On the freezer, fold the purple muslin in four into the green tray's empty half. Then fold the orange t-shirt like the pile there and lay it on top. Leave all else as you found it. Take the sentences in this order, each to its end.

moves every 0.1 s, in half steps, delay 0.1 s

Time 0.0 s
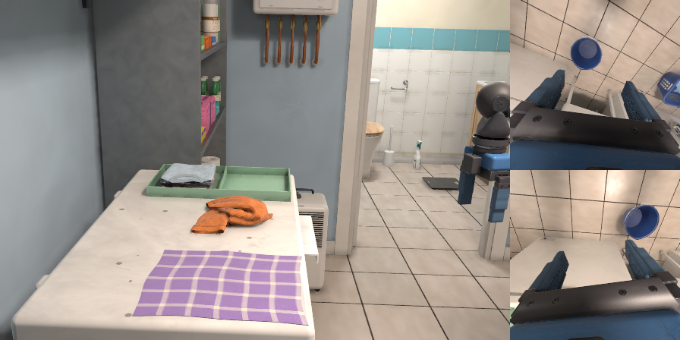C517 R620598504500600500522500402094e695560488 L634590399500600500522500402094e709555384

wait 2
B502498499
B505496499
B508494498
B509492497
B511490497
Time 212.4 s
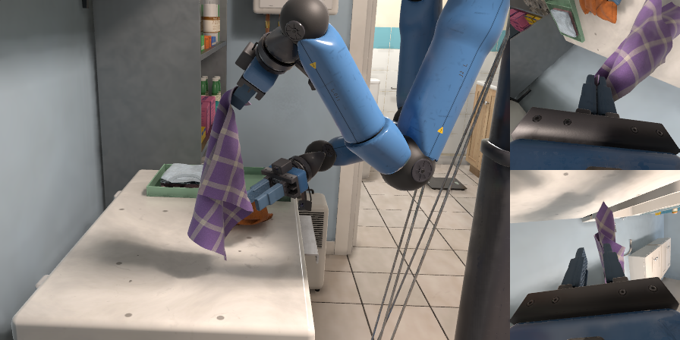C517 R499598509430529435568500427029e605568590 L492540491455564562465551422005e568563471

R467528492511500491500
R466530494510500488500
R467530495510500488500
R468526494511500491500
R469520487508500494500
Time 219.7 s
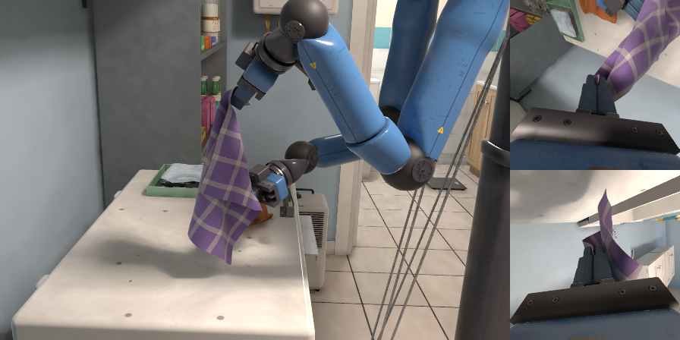C517 R487597491432535436568500427006e589567578 L492540491455564562465551422005e568563471

hold
hold
hold
hold
hold
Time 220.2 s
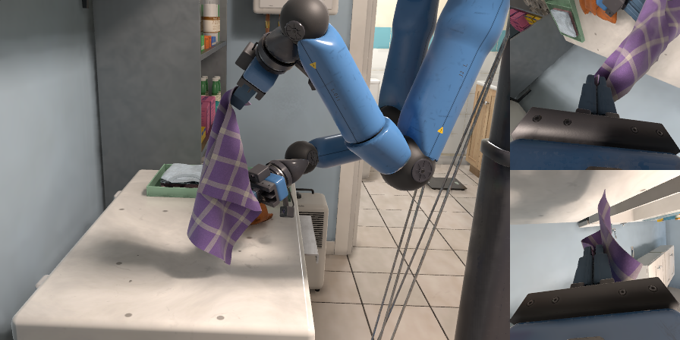C517 R487597491432535436568500427006e589567578 L492540491455564562465551422005e568563471

hold
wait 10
R515492510503500497500 L497502492501492496500
R530486521505498494500 L493506483504486490500
R536484526507498492500 L491508479505482488500
R536484526508498491500 L490508481505482488500
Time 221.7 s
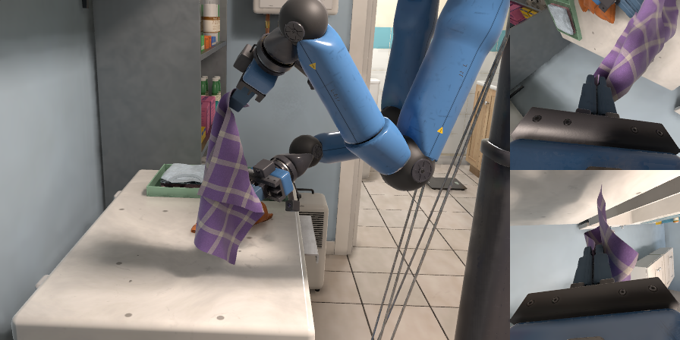C517 R492595495433539436569500428006e594567582 L490542488454566559475555420005e568563470

R534484525509498492500 L490510481505482488500
R533484523508496494500 L490510478502482489500
R533486523507496492500 L490508478502482489500
R533486523507498492500 L491508479505482488500
R533486523507498492500 L491508479505482488500
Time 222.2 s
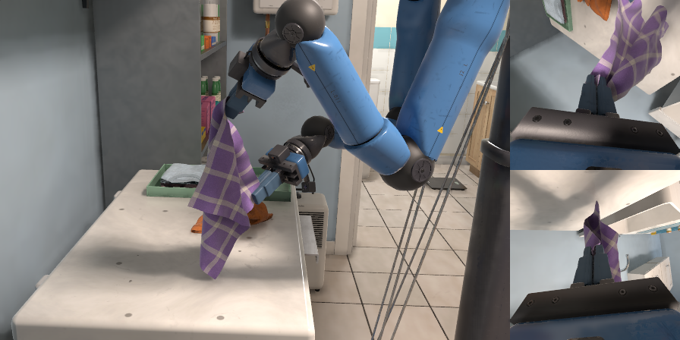C517 R502591502438549438571500429006e601568587 L487544482452569554496560420005e567562469

R534484525509498492500 L490508481505484488500
R528478519509498492500 L492510482505486488500
R525476514508498491500 L492514482506486487500
R522474511508498491500 L492514482507486485500
R522472511509498492500 L492512482507486485500
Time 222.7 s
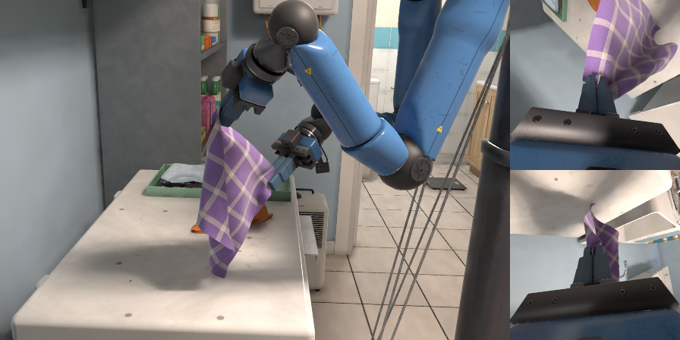C517 R510585507444558441572500431006e604568590 L485548477453572551514564424006e566561468

R522470511511498491500 L490512481506486487500
R524472513511498491500 L492512482506488487500
R522472514509498492500 L493512481507488485500
R522472514508498491500 L493512481507486485500
R525472514509498489500 L490512481508486488500
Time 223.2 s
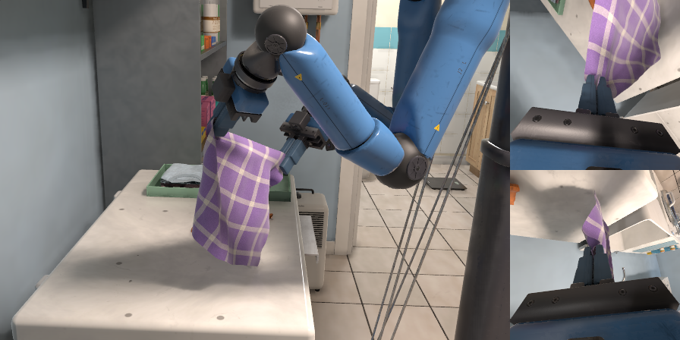C517 R515577510450568446573500432006e602568589 L483551473458575551532565432006e563560466

R525474514511498491500 L490512481506486490500
R519476511509498492500 L493510481505488491500
R515476507508498494500 L494508479505490494500
R515476507508498494500 L494508479507490495500
R515478507507498492500 L493510478507490495500
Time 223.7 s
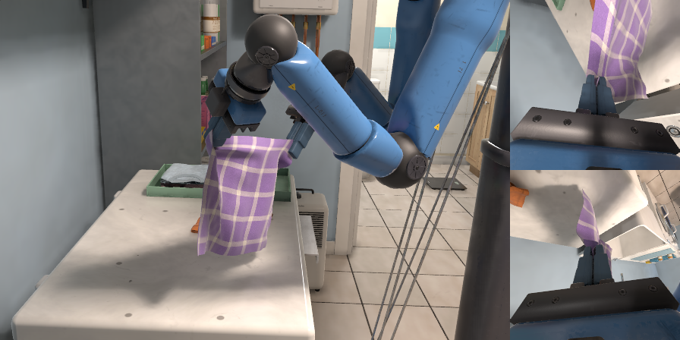C517 R519569511456575451575501433006e597568584 L482555469462575554545567440006e563560464

R516478509507498492500 L493508478504490495500
R516476512508498494500 L493508478504490495500
R516474512508498494500 L493508475503490497500
R516474512507498492500 L491508474503490497500
R518474513507498492500 L490508472503488497500
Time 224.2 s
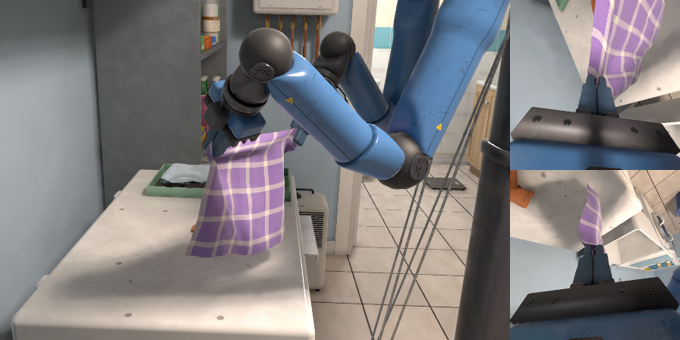C517 R522563512462581455576500435000e591567579 L482558465464573557553567448005e562559462

R515472507507498495500 L494510479504492495500
R506484500 L499506492505496497500
L501502498
L502500501500500500500
hold
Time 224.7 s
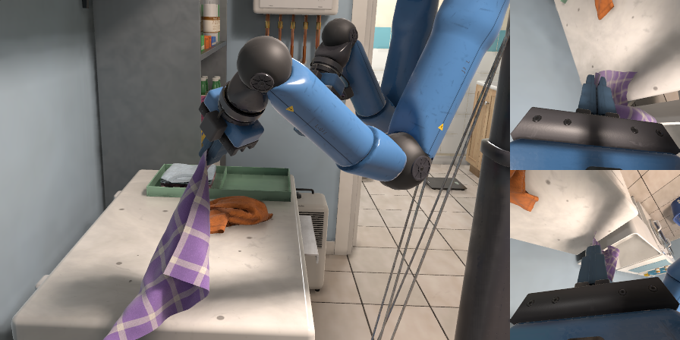C517 R524560513464583457576500435000e589566577 L481560462463573558557567452005e563559461

hold
hold
hold
hold
hold
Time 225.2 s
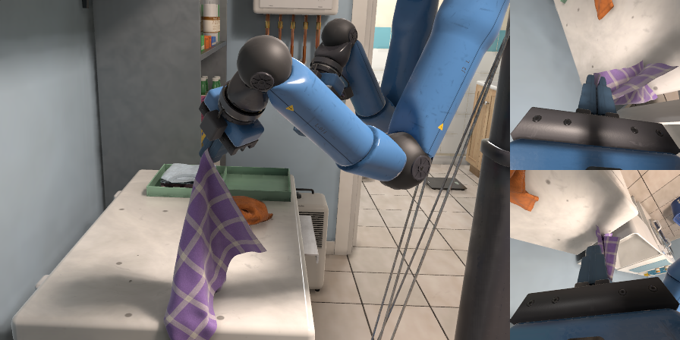C517 R524560513464583457576500435000e589566577 L481560462463573558557567452005e563559461

R502500501
hold
hold
hold
hold
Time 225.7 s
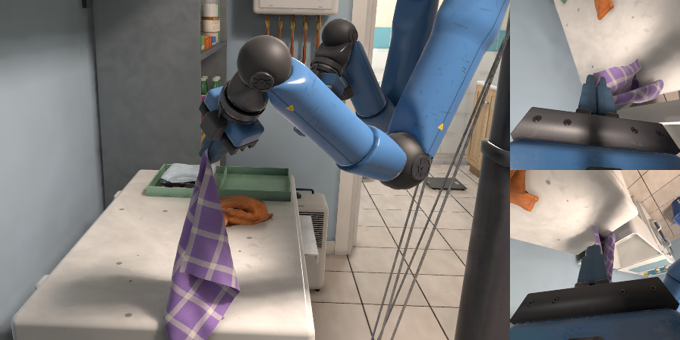C517 R524560513464583457576500435000e589566577 L481560462463573558557567452005e563559461

hold
hold
hold
hold
hold
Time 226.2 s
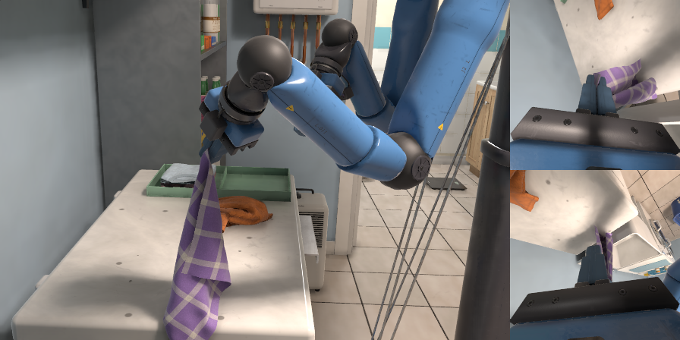C517 R524560513464583457576500435000e589566577 L481560462463573558557567452005e563559461

hold
hold
hold
hold
hold
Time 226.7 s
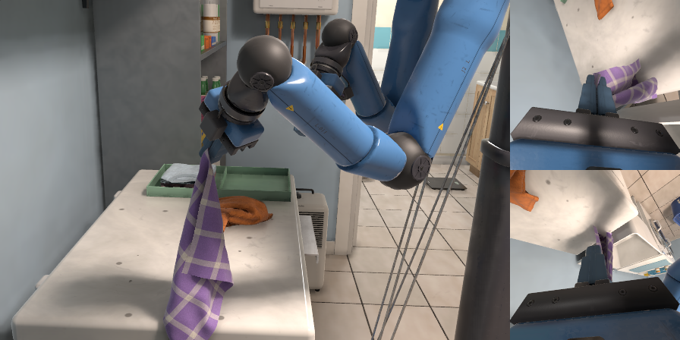C517 R524560513464583457576500435000e589566577 L481560462463573558557567452005e563559461

hold
hold
hold
hold
hold
R476528482496494502539
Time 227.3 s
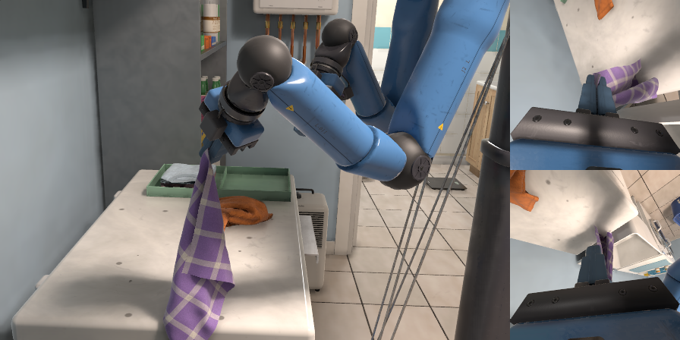C517 R524560513464583457576500435000e589566577 L481560462463573558557567452005e563559461

R452556464490488505500
R445568460489486506500
R443568461488484508500
R445566460488484508500
R445566460488486508500
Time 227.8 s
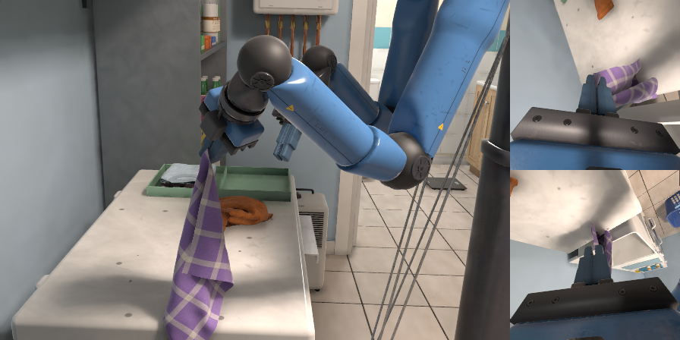C517 R511575504466577446584499445019e588566578 L481560462463573558557567452005e563559461

R445566460488486508500
R445566460489486506500
R445566460489486506500
R446564458488486508500
R460558457491488508500
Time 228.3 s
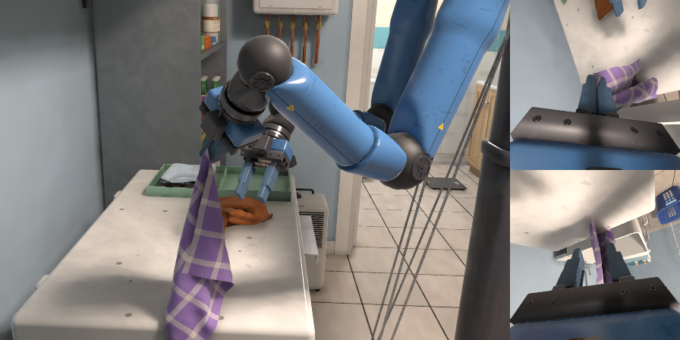C517 R496594493469569434590499457039e579564574 L481560462463573558557567452005e563559461

R476552458493492505500
R486548456495492503500
R487546454495492503500
R487546454493492502500
R486546456494494500500
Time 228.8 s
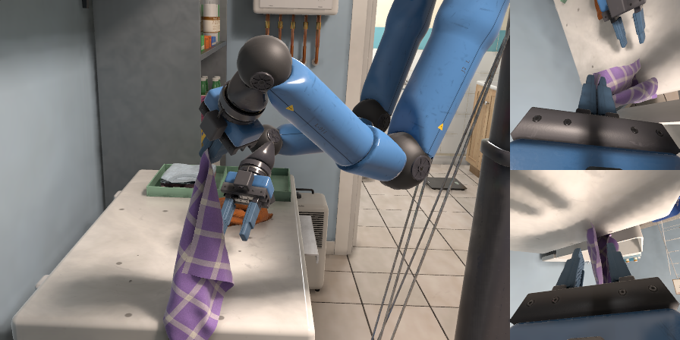C517 R489608481473563427594500465039e570560567 L481560462463573558557567452005e563559461

R487538463497496500500
R489526470
R492522472
R492522472
R492522472
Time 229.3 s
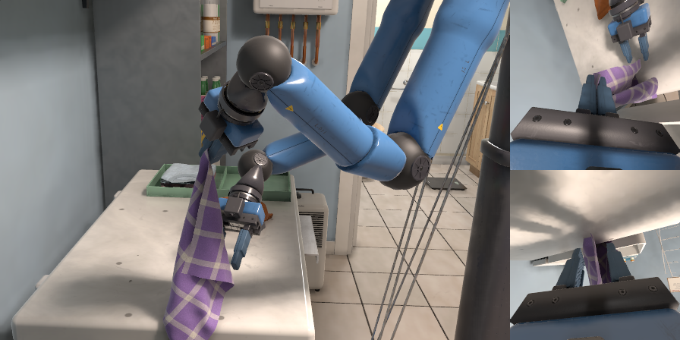C517 R486616472475562425595499467039e563555560 L481560462463573558557567452005e563559461

R491520474
R495512485
R498504496
hold
hold
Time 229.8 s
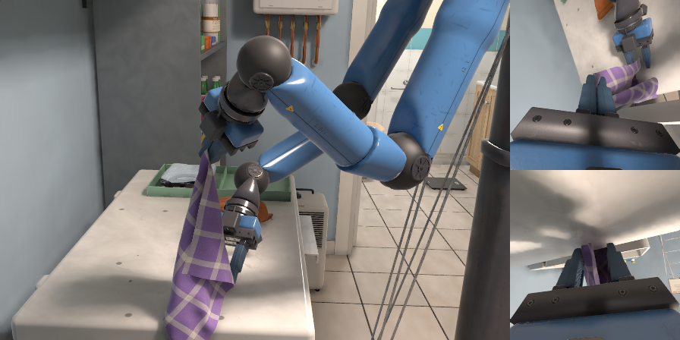C517 R485621467475562425594499467039e557549554 L481560462463573558557567452005e563559461

hold
hold
hold
hold
R495498496500500500484
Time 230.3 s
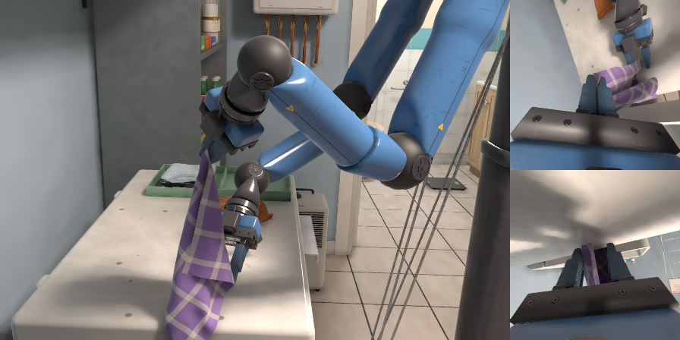C517 R485621467475562425594499467039e557549554 L481560462463573558557567452005e563559461

R495498493500500500471
R497498495
hold
hold
hold
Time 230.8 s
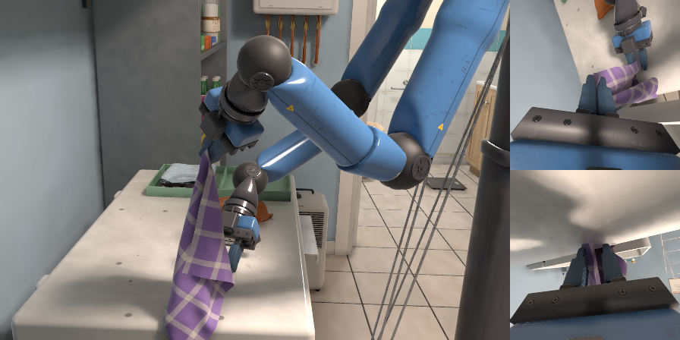C517 R484620466475562425594499467011e555548553 L481560462463573558557567452005e563559461

hold
R500500500500500500495
R500500500500500500490
hold
hold
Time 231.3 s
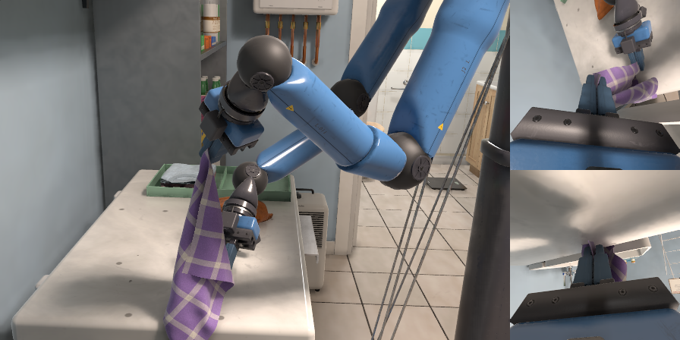C517 R484620466475562426594499467006e555548553 L481560462463573558557567452005e563559461

hold
hold
hold
hold
hold
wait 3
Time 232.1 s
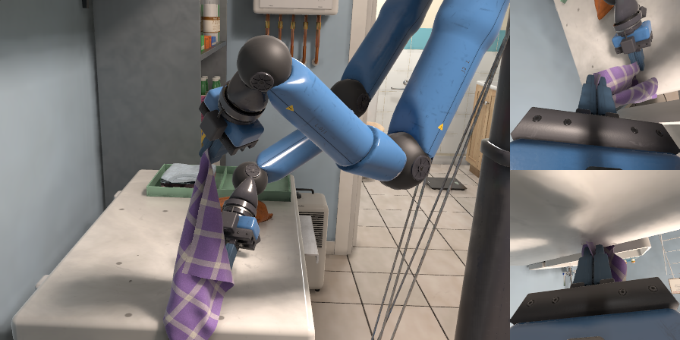C517 R484620466475562426594499467006e555548553 L481560462463573558557567452005e563559461

hold
hold
hold
hold
hold
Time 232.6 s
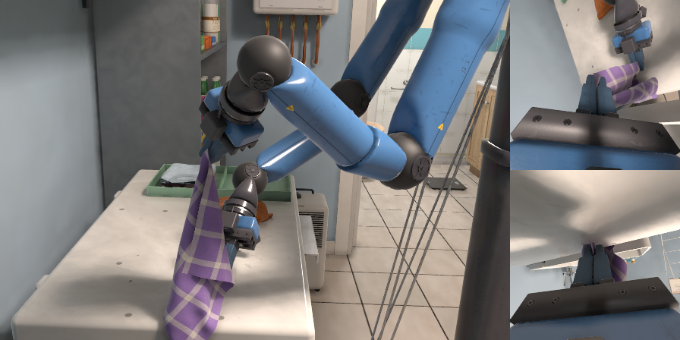C517 R484620466475562426594499467006e555548553 L481560462463573558557567452005e563559461

hold
hold
hold
hold
hold
hold
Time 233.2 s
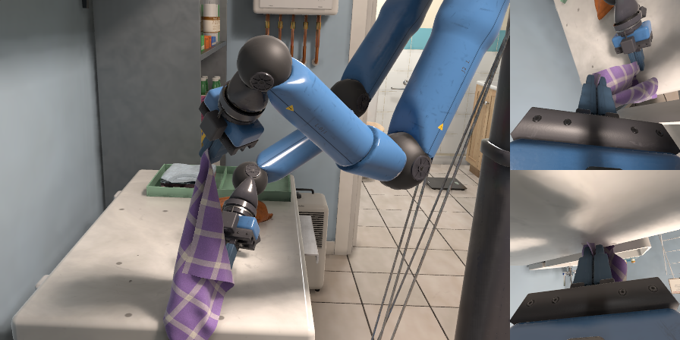C517 R484620466475562426594499467006e555548553 L481560462463573558557567452005e563559461

hold
hold
hold
hold
hold
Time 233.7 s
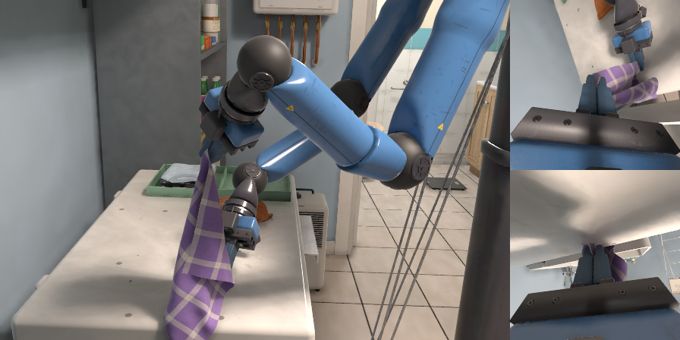C517 R484620466475562426594499467006e555548553 L481560462463573558557567452005e563559461

hold
hold
hold
hold
hold
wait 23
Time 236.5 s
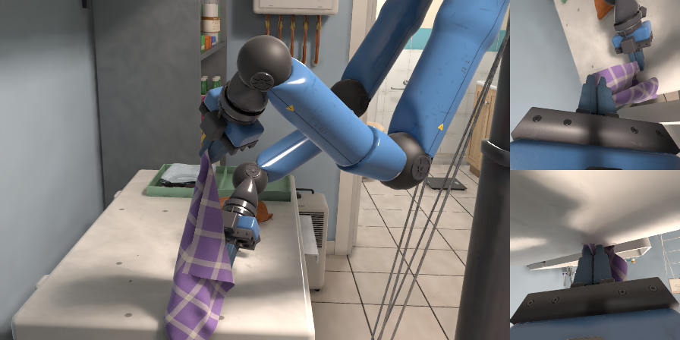C517 R484620466475562426594499467006e555548553 L481560462463573558557567452005e563559461

hold
hold
hold
hold
hold
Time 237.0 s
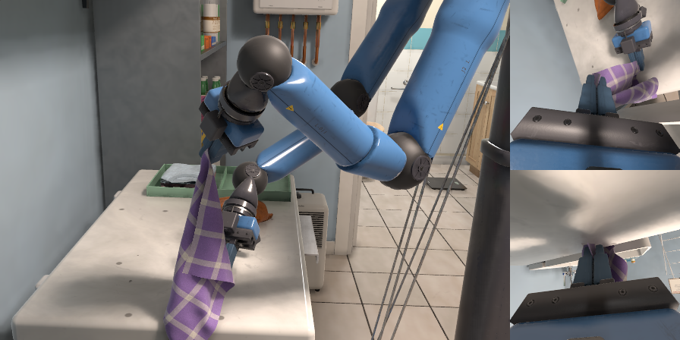C517 R484620466475562426594499467006e555548553 L481560462463573558557567452005e563559461

hold
hold
hold
hold
hold
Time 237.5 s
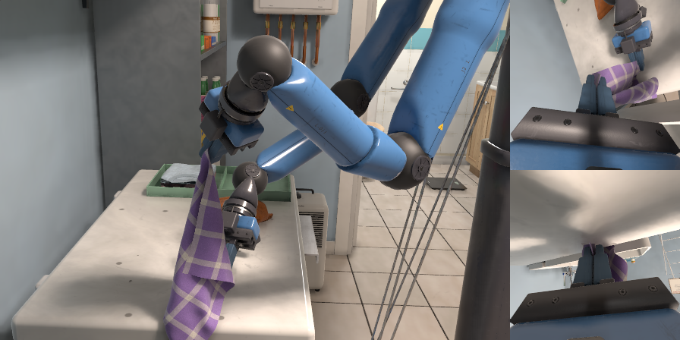C517 R484620466475562426594499467006e555548553 L481560462463573558557567452005e563559461

hold
hold
hold
hold
hold
hold
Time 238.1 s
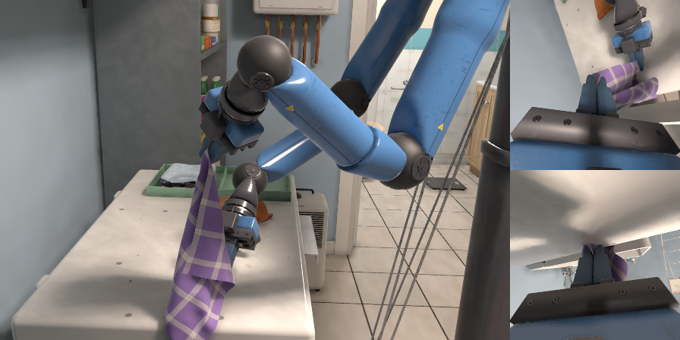C517 R484620466475562426594499467006e555548553 L481560462463573558557567452005e563559461

hold
hold
hold
hold
hold
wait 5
